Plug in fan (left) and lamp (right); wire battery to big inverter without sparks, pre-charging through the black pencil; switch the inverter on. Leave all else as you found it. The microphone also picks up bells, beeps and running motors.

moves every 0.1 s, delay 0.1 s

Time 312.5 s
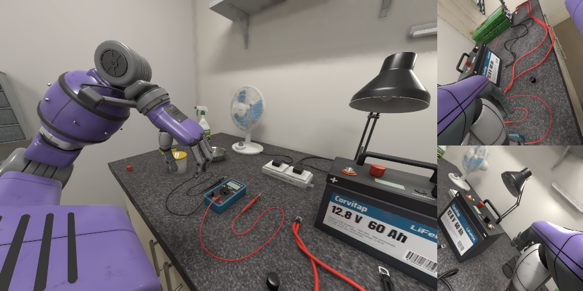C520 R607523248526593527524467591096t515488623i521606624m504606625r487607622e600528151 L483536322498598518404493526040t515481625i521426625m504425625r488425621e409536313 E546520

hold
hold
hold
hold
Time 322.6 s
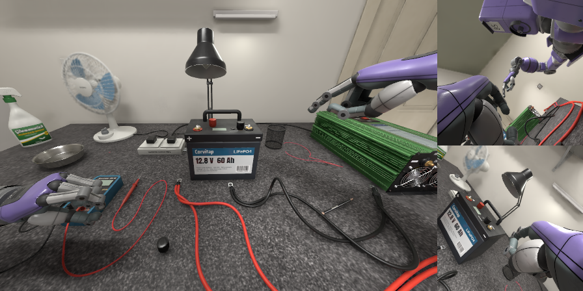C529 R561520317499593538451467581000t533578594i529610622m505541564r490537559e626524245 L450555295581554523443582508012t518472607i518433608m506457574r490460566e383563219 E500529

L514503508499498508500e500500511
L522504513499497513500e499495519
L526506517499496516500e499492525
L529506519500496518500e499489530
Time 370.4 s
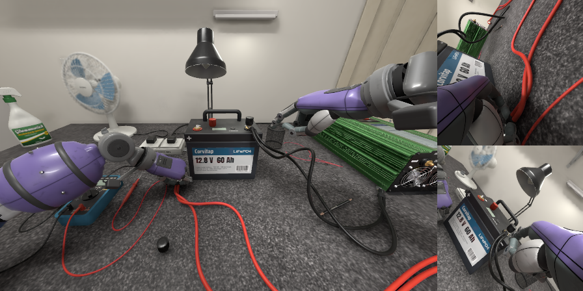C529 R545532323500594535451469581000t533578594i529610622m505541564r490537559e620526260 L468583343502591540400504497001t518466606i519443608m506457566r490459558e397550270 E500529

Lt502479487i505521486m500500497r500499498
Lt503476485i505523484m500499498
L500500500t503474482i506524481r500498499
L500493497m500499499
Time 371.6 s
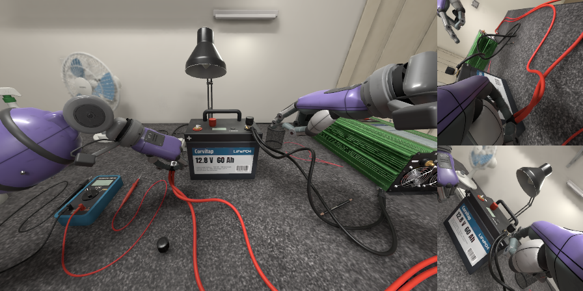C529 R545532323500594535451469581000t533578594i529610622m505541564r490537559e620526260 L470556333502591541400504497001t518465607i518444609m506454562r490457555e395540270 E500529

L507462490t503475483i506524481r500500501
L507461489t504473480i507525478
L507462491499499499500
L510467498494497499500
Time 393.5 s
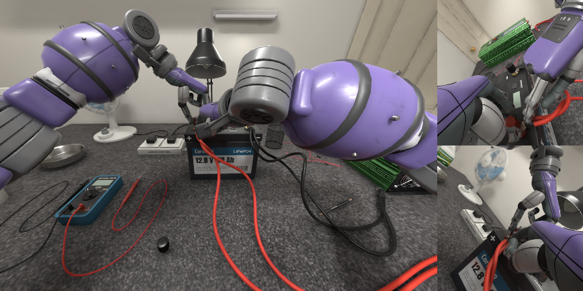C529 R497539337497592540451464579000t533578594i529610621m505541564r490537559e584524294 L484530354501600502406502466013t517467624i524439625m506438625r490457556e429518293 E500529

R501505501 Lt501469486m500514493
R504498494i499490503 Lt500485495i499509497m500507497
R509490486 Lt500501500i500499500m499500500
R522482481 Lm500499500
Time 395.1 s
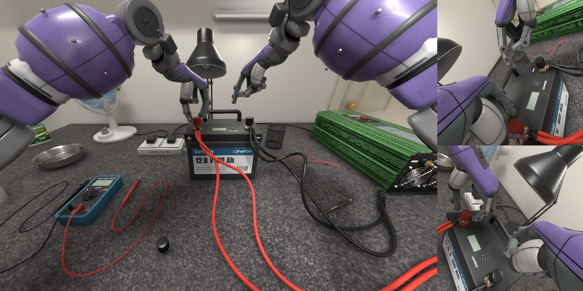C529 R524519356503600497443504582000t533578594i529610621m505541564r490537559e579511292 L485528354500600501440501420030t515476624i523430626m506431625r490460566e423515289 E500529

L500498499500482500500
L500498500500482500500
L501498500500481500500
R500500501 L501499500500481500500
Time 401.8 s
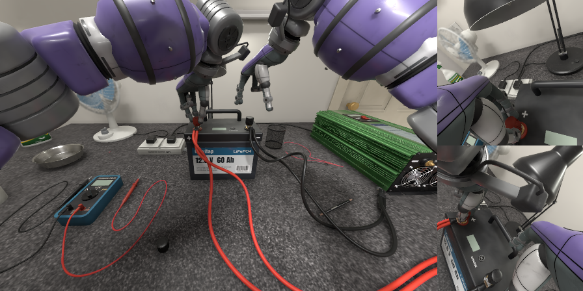C529 R524519356503600498443504582096t515488623i523603625m506606625r490540566e579510292 L485529354500600500570500429014t516468624i524439625m506438625r490457556e445501291 E500529

R500502499501490501500t500512501i500490500m500488500 L500501499500534500500
R500503500501488500500t499510500i500491499m500488500 L500501499499549500500t500483495i498510497m500508497
R499502500500487500500t499510500i500489500m500488500 L500501499499555500500t501478492i498513495m500511495e458515493
R500502500500486501500t500510500i500489500m500488500 L500501499500557499500t502473489i497515494m499513494
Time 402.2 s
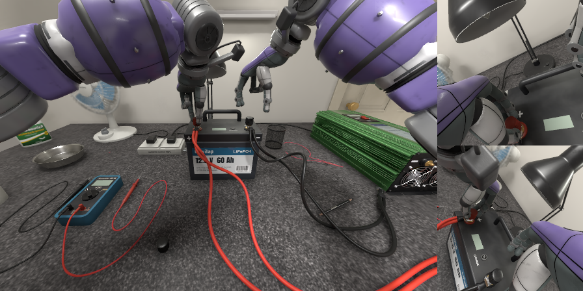C529 R524520356502600499433502574073t515502625i523590626m506591625r490540566e580512293 L485530354499600500531500405015t516468624i524438625m506438625r490457556e433503289 E500529

R500502499500486501500t500510500i500488500m500488500 L501501499500557499500t502472488i497516494m499514494
R500503499500486500500t500509500i500488500m500488500 L501501500500557499500t502473488i497515494
R500503500500486500500t500509500i500495500m500495500 L500501500500557499500e498517505
R501503500500486501500t500509500i500495500m500495500 L500501500500556500500
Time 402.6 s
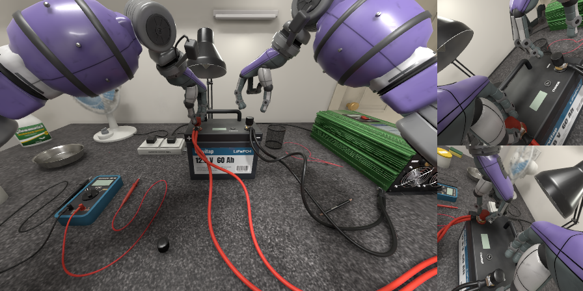C529 R524521356502600499417502556043t515515625i523573626m506573625r490540566e577514294 L485530354500600500442500418014t515467624i523439625m505438625r490457556e422513288 E500529

R501502500500486501500t500502499i500497499m500497499r500500499 L501501500500556500500
R501502500500486500500t501513497i500490498m500490497r500500497 L501500500500554500500t501480493i499511496m500510496
R500503500500486500500t500503500i500499500m500498500r501500500 L501499500500538500500t500492498i500503499m500503499
R500503499500486501500t501511498i500496499m500496499r500500499 L502498499500521500500t500499500i500499500m500499500
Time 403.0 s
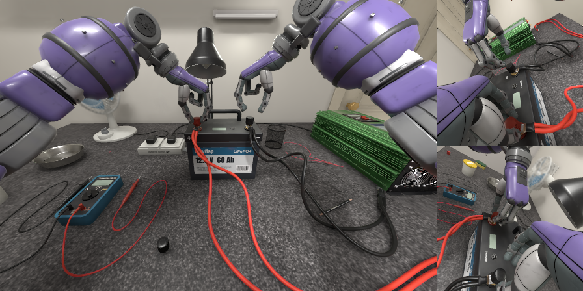C529 R524522356501600499409501540031t515523624i523568625m506568624r490540565e575514295 L485530354500600500403500475014t516468624i523439625m505439625r490457556e431515293 E500529

R500502499500486501500t500497501i500504501m500503502r500500502 L502498499500502501500t500500499i499498500m500498500
R500502500500486500500r500500501 L501498499501486501500t500500499i500497500m500497500
R500502500500486500500r500500501 L500499500501466501500t500499499i500497500m500497500e463503490
R499502499500487500500 L499499500500451501500
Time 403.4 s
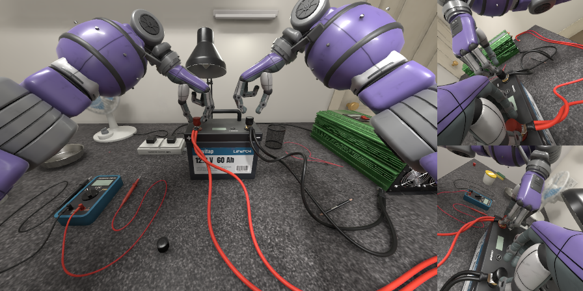C529 R524523356500600500402500521027t515526624i523569625m506568625r490540566e570513296 L485529354500600500401500483020t516472624i523437625m505437625r490457556e434514294 E500529

R500502499500489500500 L500500499500445500500
R501503500500490500500 L501500499500444499500
R500502500500491500500 L501500500500443499500t500501500i500499500r500502504e496481492
R500502500500493500500t500501500m500499500 L501500501500442499500r500501505
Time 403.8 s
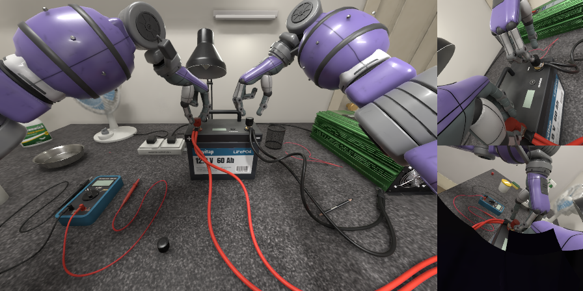C529 R524525356500600500400500501030t515524624i523569625m506569626r490540566e562510297 L485530354499600500448500414021t516471623i523435625m505435625r490457556e422510287 E500529

R500506500i500499500 L500500500500443500500r500501505e523476501
R500512500500499500500 L501499500500443500500t500500501i501501501m501502501r500501507
R501514500 L501499501500445500500t500498501i501503501m501504501
R501512500m500501500 L501500500500447500500t500497501i500504500m501505500e546487506
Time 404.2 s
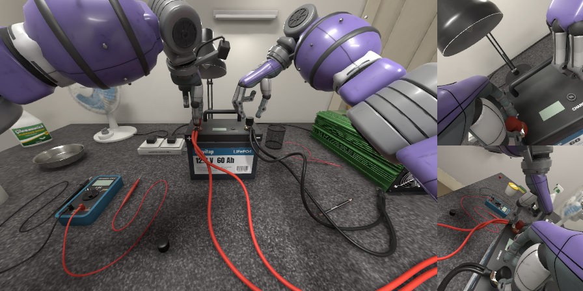C529 R524527356500600500400500497029t515525624i523569625m506568626r490540566e562511297 L485529354500600500518500402022t515472624i523434625m506435625r490459563e430503288 E500529

L500500499500462501500t500496500i500504499m500501499
L500500498499478501500t500494499i499504499m500505498
L500500499499490500500t502482494i499510497m499511495r500500497
R499500500 Lt503472489i497515495m499516493
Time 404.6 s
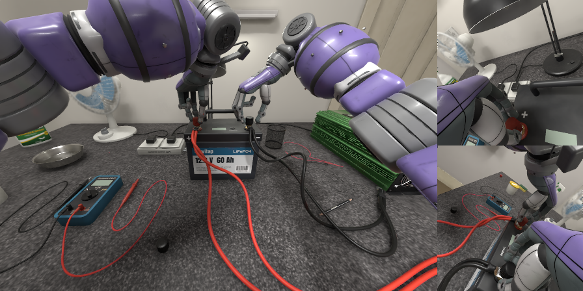C529 R524530356500600499400500497029t515525624i523569625m506569626r490540566e564514297 L485529354500600500568500427017t515469625i524438625m507436626r490460566e444499290 E500529

Lt504471487i497516494m499516492r500500497
Rt500502500i500497500m500496500 L500500499t502478492i498511496m499512495r500500497
Rt500505500i500495500m500494500 Lt502481492r500500497
Rm500494500 Lt502479492r500500497
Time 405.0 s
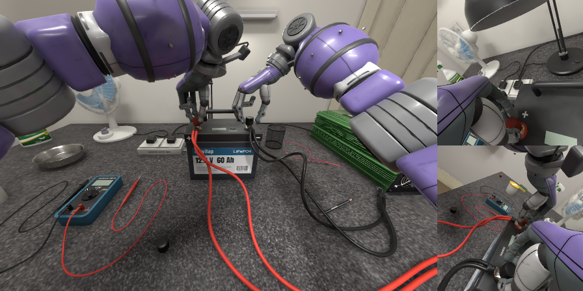C529 R524530356500600500400500497028t515525624i523568625m506568626r490540566e564514297 L485529354500600500570500429014t515467624i524439625m506438625r490460562e445499290 E500529

Rt500504500i500495500m500495500 Lr500500497
Rt500504500i500496500m500499499 Lt502479492
Rt500504499i500498499m500496498 Lt502480492r500499497
Rt501515495i499494497m500491496r500500498
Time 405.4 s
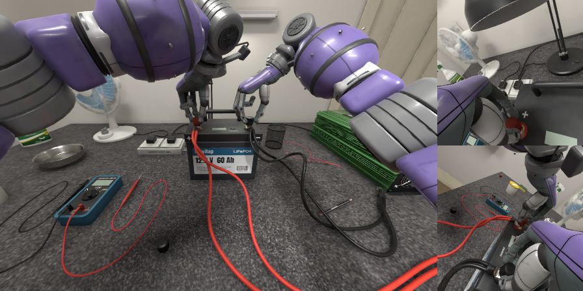C529 R524530356500600500400500497018t515530625i524562626m506564626r490540566e564514297 L485529354500600500570500429014t515468624i524439625m506438625r490460558e445499290 E500529

Rt502523491i498489496m500487494r500500497
Rr500500497 Lr500499499
Rt502522492m499487495r500500497 Lt502478492i497512496
Rr500500497
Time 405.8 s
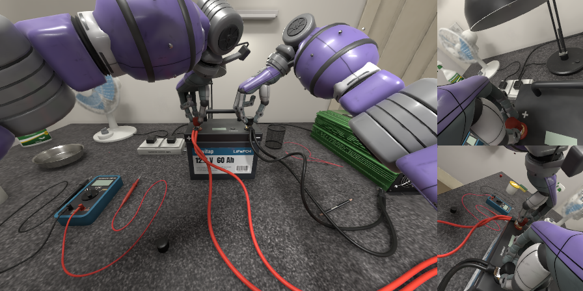C529 R524530356500600499400500497015t516532624i523562625m507562625r490540563e564514297 L485529354500600500570500429014t515468624i524439625m506438625r490458556e445499290 E500529

Rr500500497
hold
R500500500500501500500t502521493i499490497r500501497 L500500498500501500500
R500501500500508500500 L500500498499508500500
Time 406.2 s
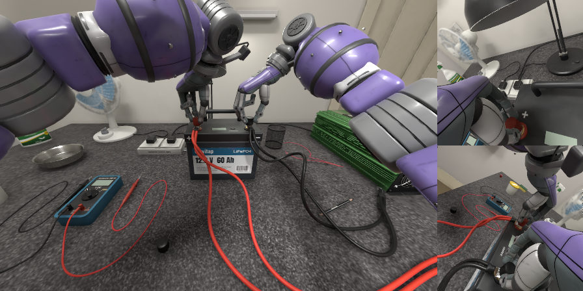C529 R524530356500600499400500497015t516532624i523561625m506562625r490540560e564514297 L485529354500600500570500429014t515468624i523439625m506438625r490458556e445499290 E500529

R500502500500517500500t502520493i499491497m500488495r500501498e527510496 L500500499499517500500
R501502500500531500500 L500500499499531500500
R501502500500542499500t501523491i498490496m500488494r500501499 L500500499499542500500t500479492r500499500
R501502500500551499500t502525490i498489496m499486494r500501499 L500500499499551499500e459513493
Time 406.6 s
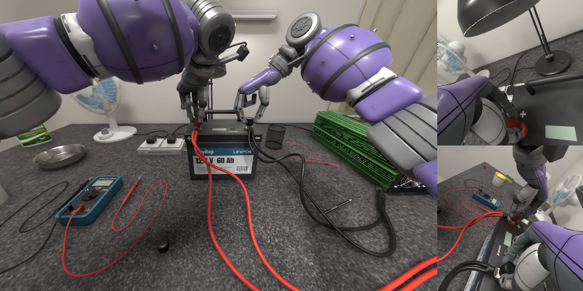C529 R524531356500600500402500521015t516532624i524561625m506562625r490541557e574518296 L485530354499600500551500414014t517468624i523438625m505438625r490458556e438500290 E500529

R501502500500555500500 L500500499499555499500
R501502500500557500500t502526490i498488496r500501499 L500500499499557500500t499480493m501510496
R501502500500557500500 L501500499500557500500
R501502500500557500500t502525490e490482501 L501500499500558499500e492520503
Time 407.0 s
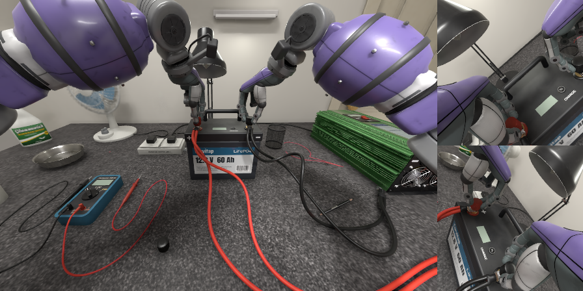C529 R524530356500600500444500583014t516532624i524561625m506562625r490543556e585519292 L485529354498600499477499403014t516468624i523438625m506438625r490457556e424507287 E500529

R501502500499557500500 L501500500499557499500
R502502500499557499500t502523491i498489496 L501500500499557500500t499481493i499511496
R501502500499556499500t501520493i498490497m500488495e461475506 L501500500499556500500t499483494i499510496m499509496
R502501500500545499500t500510497i499495499m500494498e467472501 L501500499500544499500t500492498i499504499m500504499
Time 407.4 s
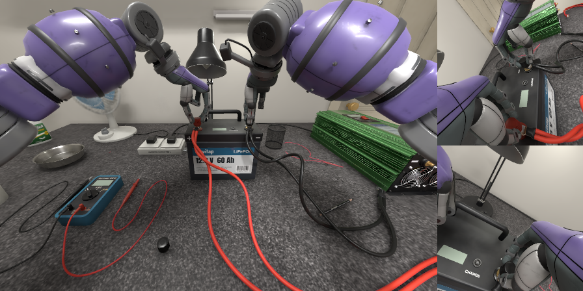C529 R524530356499600499522501597014t516533624i524561625m506562625r490543556e577512294 L485529354498600500413498451015t515469624i523439625m507438625r490457556e426514291 E500529

R502499499500527499500t499500500i500501500m500501500e478478498 L501500499501526499500t500499500i499499500m500499500
R502499499500508499500t500499500 L501500499500508500500t501500500i499498500m500498500
R502499499500491499500t500499500i500502500m500502500 L501500499500491501500t500501500i500498500m500497500
R501499500500472500500t500499500i500502500m500502500 L501500500500472501500t500501499i500497500m500497500
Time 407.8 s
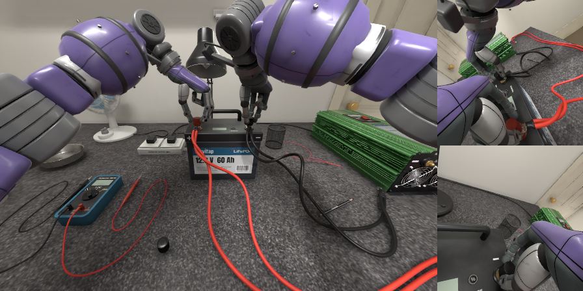C529 R524530356500600500561500579018t516530624i525563625m506563626r490543556e568503293 L485529354500600500400500491018t516471624i523438625m506437625r490457556e438513294 E500529

R501500500499456500500t500499500i500502500m500503500e537508491 L500500500500455501500t500501499i500497500m500497500e461500486
R501500499500447500500 L500499500501446500500
R501499499500443501500t500499499 L500499499501444500500i500498500r500500501
R500499500500442501500r500499502 L501500500500443499500r500502505
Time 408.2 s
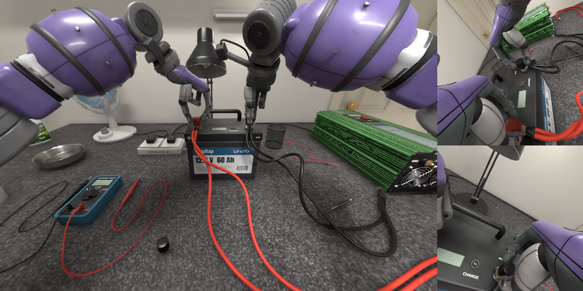C529 R524530356501600499510501600022t516529624i525565625m506566626r490543556e580506291 L485529354498600500421498439023t515472624i523435625m506434625r490457556e424512289 E500529

R501500501500443501500t500499500 L501500501500444499500t500500501i501499500r500503506e506478495
R501500501500443501500i499499500 L500500501501444499500r500502506
R500500501500443501500t499498501m501498500r500498508 L500499500501443500500t500501501m500501500r500501506
R500500501501445501500t499503501i499495500m501495500r500498509 L500500500500444500500t500495500i500504500m500505500e539481505
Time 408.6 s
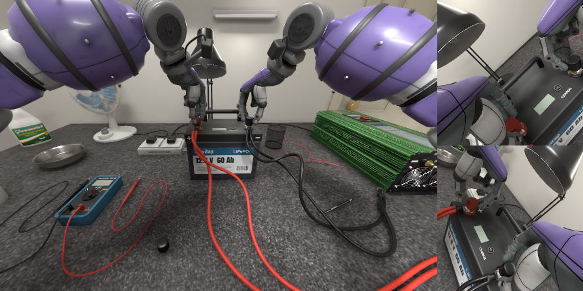C529 R524530356501600499433501574023t516528624i525566625m506566626r490542558e586515291 L485529354499600499491499400024t515473624i524434625m506434625r490460562e425504287 E500529

R500500501501448501500t499504500m500494500 L500500501500448500500m500505500
R500500500501456501500t500506500i500499500m500499500r500500502 L501500500500456500500t500495500i500504500m500505500
R499500499500472500500t500504499i499497499m500497499 L501500499500472500500t501494498m500503498
R500500499500490499500t501515495i499493497m500492496r500500498 L501500498500489500500t503481493i499507497m499509495r500500498
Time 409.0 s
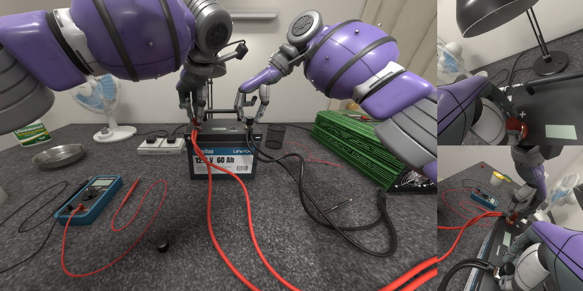C529 R524530356499600500400499505018t516530625i524563626m506563626r490540566e568514296 L485529354500600500564500423018t514470625i524437625m506437626r490460566e444499290 E500529

R500500500500506499500t502525490i498487496m499487494r500500497 L500500499500506500500t504470487i498513495m499516492r500500497
R501500500500522499500t502528488i498487495m499486493r500500497 L500500499500522500500t503479492i498510496m499512495r500500497
R500499500500537499500t501521492i498491497m499489495r500500497e542509488 L500499500500537500500r500500497e466503494
R500500500500547500500t502523491i498490496m500487494r500500497 L500499500499547500500r500500497
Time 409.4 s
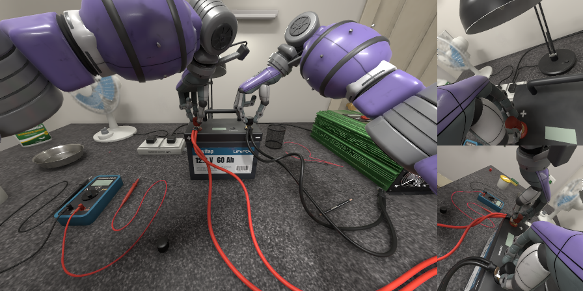C529 R524530356500600499401500514014t515533624i524561625m506562625r490540563e572515296 L485529354500600500557500418014t515467624i524438625m506438625r490460564e440499290 E500529

R501500500501553500500t503526489i498489496m500486493r500500497 L501500500499553500500t502478491i498511496r500500497
R501500500500556500500t503528488i498487496m500485493r500500497 L501500500500555500500t501477491i498512496m501512495r500500497
R501500500500557500500t503527489i498488496r500501497e508484492 L501499500500556500500t501476490i498513496m501512494r500499497e476521497
R501500500500557500500t503526489m499485493 L501499500500557500500t501475490m500513494
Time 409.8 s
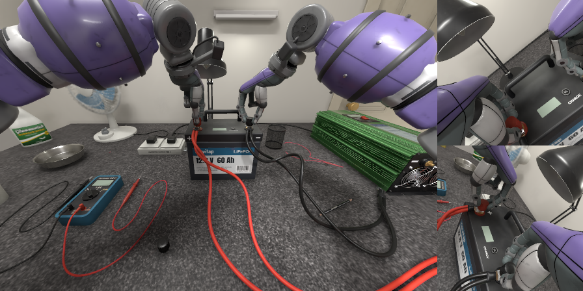C529 R524530356500600499436501577014t515533624i524561625m506563625r490540560e586515291 L485530354499600499487499401014t517467624i524437625m505438625r490460560e425505287 E500529

R501500500500557500500t503524490i498489496m499486494r500501498 L501499500500557500500t501472488i498514495m499515493r500499498
R502500500500557500500t502522491i498490496m499487494r500501498e471478506 L501499500499556500500t501470486i498515494r500499498
R502500500500556499500t502519493i498492497m500489495 L502499500499556500500t501471487i498514495
R502499500500551499500t501512496i499494498m500493497 L502499499500551500500t500480493i498509497m501509496
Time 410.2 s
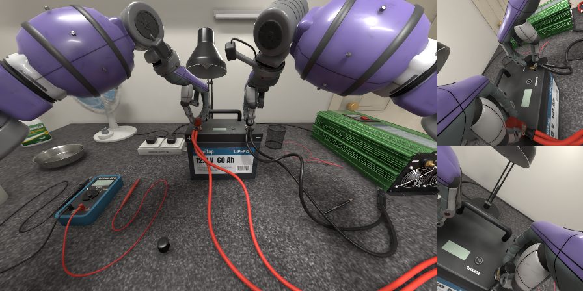C529 R524530356499600499513501599014t515533624i524561625m506562625r490542557e580507291 L485529354499600500419499442013t517467624i524438625m505439625r490459557e425513290 E500529

R502499500500536499500t500503500i500498500m500498500r500500501e469487504 L502499499500536500500t500495499i499502500m500502499r500500501
R502499499500518500500t499500500i500501500m500501500r500499501 L503499498500518500500t500501500i500499500m500499500r500501501
R502499499500499500500t500500499i500502500m500502500e501494497 L502499498500499501500t499501500i500498500m500498500
R502500499500482500500t500500499i500502500m500502500e517499495 L501500499500483502500t499500499i500497500m500497500e480501494
